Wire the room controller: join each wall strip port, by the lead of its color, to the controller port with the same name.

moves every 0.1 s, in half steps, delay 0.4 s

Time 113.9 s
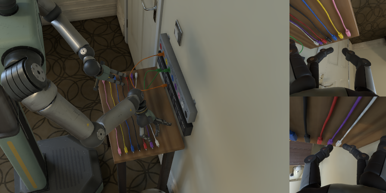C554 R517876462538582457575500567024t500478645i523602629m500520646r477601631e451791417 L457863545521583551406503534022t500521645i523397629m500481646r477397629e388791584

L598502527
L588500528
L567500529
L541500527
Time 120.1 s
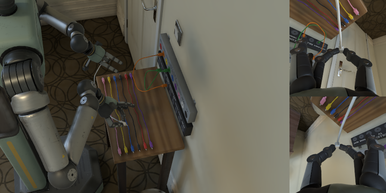C554 R479825452560579486534491594006t500486644i523577646m500510646r477583643e432784373 L457825540546582534427512567006t500522644i523417643m500499645r477422645e374790586

R553490485501466502500i500499500r500498500e537424454 L566486459501518494500
R551492486503468505500t500518492i500502499m500473485r500501499e539416458 L561488462501518496500
R553494487504468507500t500522489m500469481r500502499e522424462 L561490464499518496500
R553494487506468508500t500525487i500503499m500465477e505438464 L560490466498518493500
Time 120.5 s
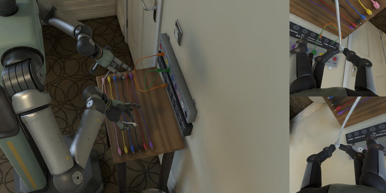C554 R491822449566575495512496599006t500486644i523576646m500510646r477577646e438775366 L473821529555580526440515579006t500522644i523417643m500499645r477422645e386793581

R550492488506468508500t500528484m500461472r500502500e502450469 L558490467500516494500
R549498494507470506500t500530482m500458468 L553492470499514496500
R549510500509474506500t500531481m500456466 L548492475499514496500
R548532514509480506500t500527485i500498500m500461473r500498500 L535496484
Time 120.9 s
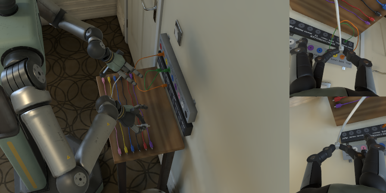C554 R504821446563577513487495599007t500485644i523576646m500510646r477576646e444758357 L487819520560578519452517586006t500522644i523417643m500499645r477422645e398792576

R548560529505490505500t500521490i500496501m500468481r500497501 L519500497500502498500
R549580541505496505500t500516493i500496501m500475487r500497501 L510504502
R549584543503496505500i500499500r500499500 L507504506
R547584541501498502500t500520491i500502500m500470483r500501500 L507502506502500500500
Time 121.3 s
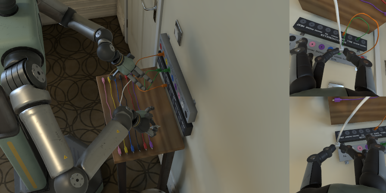C554 R515821444554579530466488593006t500486644i523578645m500510646r477578645e445750353 L500817513565575511463518591006t500522644i523417643m500499645r477422645e410789575

R545582540t500523488i500503499m500466478r500502499 L505504503
R543574536t500526486m500462474r500502499 L505504503
R537564532t500529483m500459470 L505502503
R529546526t500531481i500501500m500456466 L503500503500498500500
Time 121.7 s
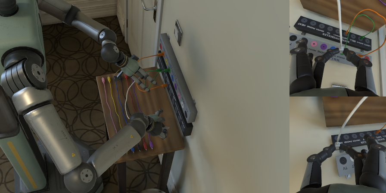C554 R527838452549580536461483591007t500486644i523574646m500510646r477575646e450762364 L504818513565575511463518591006t500522644i523417643m500499645r477422645e413787575

R516530517t500531481r500501500 L501500502
R506514508t500529483m500458469
Rt500524488i500497501m500464477r500498501
R498498501t500518492i500496502m500472484r500495502
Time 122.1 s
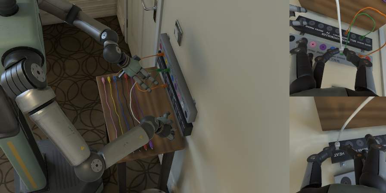C554 R537854459548580536461483590006t500486644i523577645m500510646r477576645e455772378 L506819513565575512464517592006t500522644i523417643m500499645r477422645e415786575

Rt500514494i500497501m500477488r500496501
Ri500499500r500499500
Ri500502499r500502499
hold
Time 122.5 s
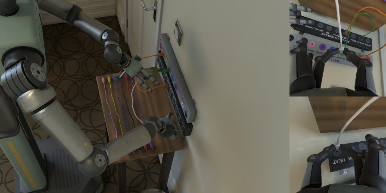C554 R539859462548580536461483591006t500486644i523577646m500510646r477577645e456775382 L506819513565575512463517591006t500522644i523417643m500499645r477422645e415786575

R499496504 L497498503
Ri500502499r500502499
L497500503
hold
hold
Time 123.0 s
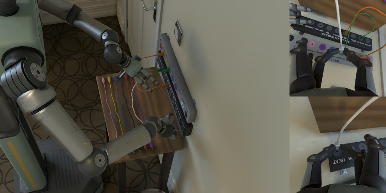C554 R540859462548580536461483591007t500485644i523576646m500510646r477575646e456775382 L506819513565575512463517591006t500522644i523417643m500499645r477422645e415786575

R507494504
R517492506
R519494507
R516498504
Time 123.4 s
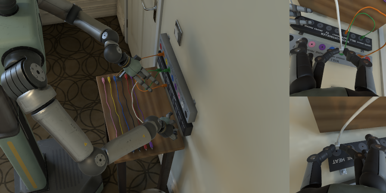C554 R540859462548580536461483591007t500485644i523577645m500510646r477577645e456775382 L506820514565575512463517591006t500522644i523417643m500499645r477422645e415786575

R516496504
R516496504500500498500
R517496504t500518491m500473484r500501500
R521498505t500522489m500468480
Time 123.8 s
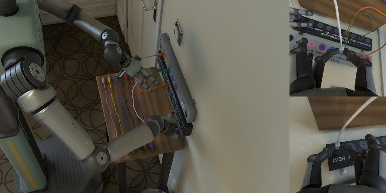C554 R543858463548580536461483591007t500485644i523577645m500510646r477577645e458775384 L506820514565575512463517591006t500522644i523417643m500499645r477422645e415785575

R525498508t500524487m500464476
R527496509t500526485m500460472
R521496505t500529483m500457468
Rt500530482m500455466
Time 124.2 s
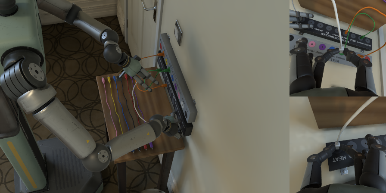C554 R545858463548580536461483590007t500486644i523577645m500510646r477577645e459775386 L506819514565575512463517591006t500522644i523417643m500499645r477422645e415785575

hold
hold
hold
hold
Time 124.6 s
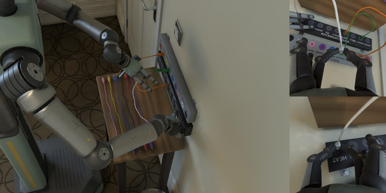C554 R546859464548580536461483590006t500488643i523577645m500511645r477578645e460775388 L506819514565575512463517591006t500522644i523417643m500499645r477422645e415785575

R516494504
R512494503
R508494502
R501494502
R498494501
R496496501t500523488m500464477
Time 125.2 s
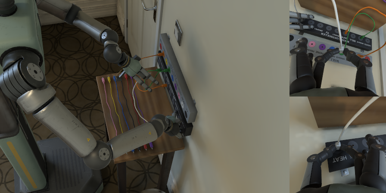C554 R546859464548580536461483590006t500488643i523577645m500511646r477578645e460775388 L506819514565575512463517591006t500522644i523417643m500499645r477422645e415785575

R496496501t500508496m500486494
Rt500500499m500500501
Rt500500499m500501500
Rt500500499
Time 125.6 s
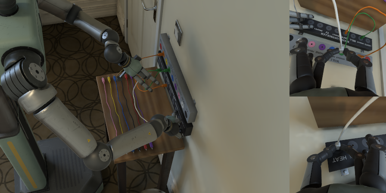C554 R546859464548580536461483591006t500487643i523577645m500511646r477578645e459775387 L506820514565575512463517591006t500522644i523417643m500499645r477422645e415786575

Rm500500499
Rt500498500m500502499
Rt500497500m500503499
Rt500497500
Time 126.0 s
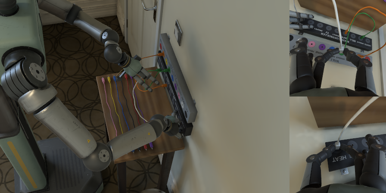C554 R546858464549579536461483591010t500485643i523577645m500513647r477578645e459775387 L506820514565575512463517591006t500522644i523417643m500499645r477422645e415786575

Ri500505498m500503500r500505498
R496496499t500498501i500513493m500503501r500513493
R489484493i500514492r500516491
R481470487i500513492m500502501r500516490
R472456480t500499501i500512491r500512491e493478461
R465444475t500499501i500510492r500508493e491470452
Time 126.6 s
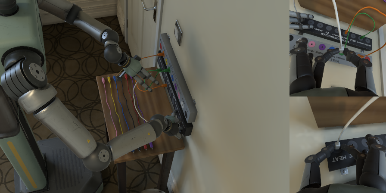C554 R546858464549579536461483590017t500482643i523578645m500516646r477579645e459775387 L506820514565575512463517591006t500522644i523417643m500499645r477422645e415786575

R458432471i500508494
R449422464r500503497
R448416462 L498498501
R448416462
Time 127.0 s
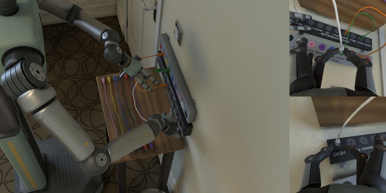C554 R542853461549579536461483591020t500480644i523595635m500518647r477597634e457772380 L506820514565575512463517591006t500522644i523417643m500499645r477422645e415785575

R448414460
R451420457500502498500
R466438456499510496500
R480458456499518496500
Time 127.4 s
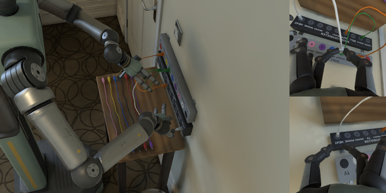C554 R532836453549579536461483591022t500479645i523603629m500519647r477602629e452763367 L506820514565575512463517591006t500522644i523417643m500499645r477422645e415785576

R494478459497524495500
R502488461498530493500
R505494462498532491500
R506498460496532491500 L498498500
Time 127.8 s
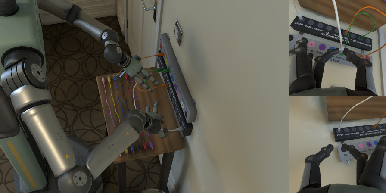C554 R523820444552578534464484592022t500479645i523603629m500519647r477602629e446751354 L506819514565575512463517591006t500522644i523417643m500499645r477422645e415785575

R506498460496534493500 L506496485500504500500
R508500461498532493500 L516494469500508502500
R510500461498532491500 L529492450500512502500
R510500459499532489500 L540490434499516504500
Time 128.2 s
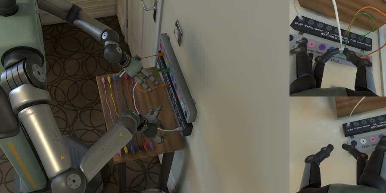C554 R523817434561576521483486598022t500479645i523603629m500519647r477602629e443747351 L506820514565575512463517591006t500522644i523417643m500499645r477422645e415785575

R508500459498532491500 L547488421499520504500
R508500459498532491500 L550488416499522506500
R509498463498532491500 L552488416499522506500
R506500467498528491500 L549492422497520503500
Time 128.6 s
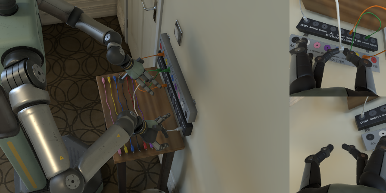C554 R525817425569572503507489599022t500479645i523603629m500519647r477602629e442748351 L510819507565576509468517593006t500522644i523417643m500499645r477422645e419786570

R505500472498524491500 L547504436498516501500
R503498478498518493500 L544520456498510501500
R503496488499512496500 L540532471
R501496494500506498500 L535536482
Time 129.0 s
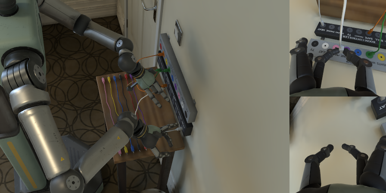C554 R528817415572568486530488595022t500479645i523603629m500519647r477602629e442751352 L521817488562579499482516597006t500522644i523417643m500499645r477422645e430784555

R498498500500502500500 L525530492
L515520498
L506508501
R498496501
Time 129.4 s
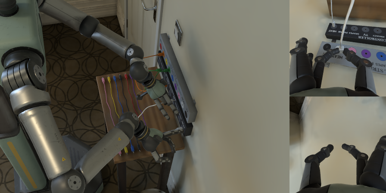C554 R530817410572564475543487589022t500479645i523603629m500519647r477602629e442753353 L532821476560580493489517598006t500522644i523417643m500499645r477422645e439777547

L496498501
hold
hold
hold
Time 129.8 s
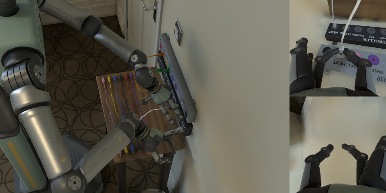C554 R530817409572564474544487589022t500479645i523603629m500519647r477602629e442754353 L536826475560580492489517598006t500522644i523417643m500499645r477422645e441775545

L507498504500502498500
L517500506500504498500
L517498506
L515498506
L513496505
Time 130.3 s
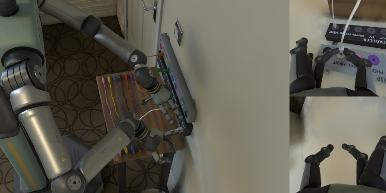C554 R530817409572564474544487589022t500479645i523603629m500519647r477602629e442754353 L536826475560580492489517598006t500522644i523417643m500499645r477422645e441775545

L513496505
L517498506
L520500509
L524498510
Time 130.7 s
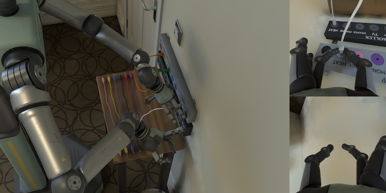C554 R530817409572564474544487589022t500479645i523603629m500519647r477602629e442754353 L540827476560579491491517598006t500522644i523417643m500499645r477422645e443773544

L527500509500500498500
L520498509
L520496509
hold
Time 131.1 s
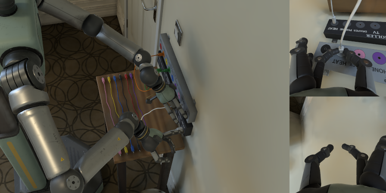C554 R529817409572564474544487589022t500479645i523603629m500519647r477602629e442754353 L542826476560579491491517598006t500522644i523417643m500498645r477422645e444771543

hold
hold
hold
L515496508
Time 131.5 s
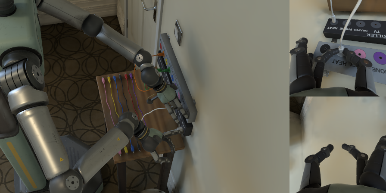C554 R529817409572564474544487589022t500479645i523603629m500519647r477602629e442754353 L543827476560579492492517598005t500522643i523417643m500498645r477422645e444771542

L511496507
L505496505
L499496504
L495498503
L493498502t500476489i500501500m500535474
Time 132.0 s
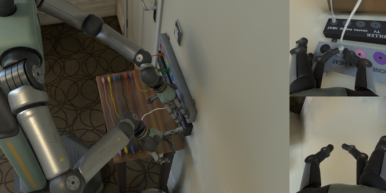C554 R529817409572564474544487589022t500479645i523603629m500519647r477602629e442754353 L542827476560579492491517598005t500522643i523417643m500498645r477422645e444771542

L491498502t500491497m500514493
Lt500501500i500499500m500501500
Li500499500m500500499
Lm500500499
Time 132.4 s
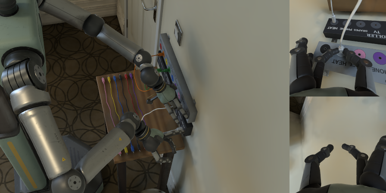C554 R530817409572564474544487589022t500479645i523603629m500519647r477602629e442754353 L542826476561579492491517598006t500522643i523418643m500498646r477422645e444772543

L496498501t500500499m500500499
Lt500503500m500499499
Lt500504500m500498499
Lt500504500m500498499
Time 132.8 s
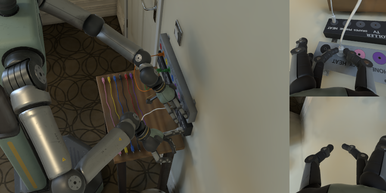C554 R530817409572564474544487589022t500479645i523603629m500519647r477602629e442754353 L542826476561579492492517598010t500524644i523417643m500496647r477422645e444772544

Lt500501500
L495496503t500501501i500490494m500495501r500488494
L486484505t500500501i500489493m500491501r500482489
R495498503 L474468504499500498500i500490493m500489501r500483489
R482498512 L462454505499500496500t500499501i500493495r500487490e492508525
